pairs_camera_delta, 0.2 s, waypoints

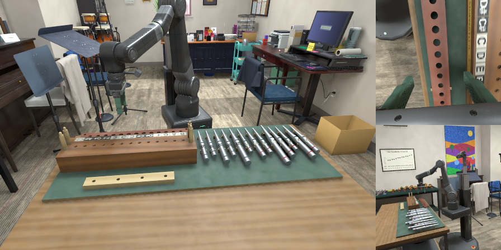R -281 -78 908, 0 88 48, 10 48 -87, 82. Base. Camera 541, 0 -88 -48

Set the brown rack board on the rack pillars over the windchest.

position x=+16 y=+29 z=+19 rotation rx=-0.1 ry=-0.3 rz=-0.4 | base forward=+0 left=+0 turn_left=+0.0
